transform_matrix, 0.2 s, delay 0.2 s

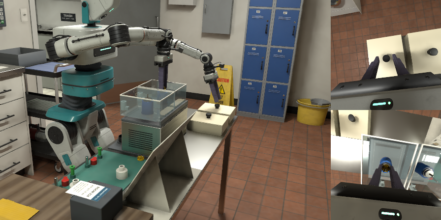R 435 71 264, 0 0 -100, -1 -100 0, 29. L 635 481 118, 34 -1 -94, -2 -100 0, 50. Base. Camera 1041 -1440 687, -34 88 -32, 93 37 3
right matrix: 1.000 -0.014 -0.001 0.435 -0.014 -1.000 -0.005 0.071 -0.001 0.005 -1.000 0.264; gripper: 0.029
left matrix: 0.939 -0.020 0.344 0.635 -0.019 -1.000 -0.007 0.481 0.344 0.000 -0.939 0.118; gripper: 0.050
base: 0.000 0.000 0.000

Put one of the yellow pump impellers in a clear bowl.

right matrix: 1.000 -0.013 -0.001 0.435 -0.013 -1.000 -0.004 0.071 -0.001 0.004 -1.000 0.263; gripper: 0.043
left matrix: 0.938 -0.022 0.345 0.635 -0.021 -1.000 -0.006 0.481 0.345 -0.001 -0.939 0.118
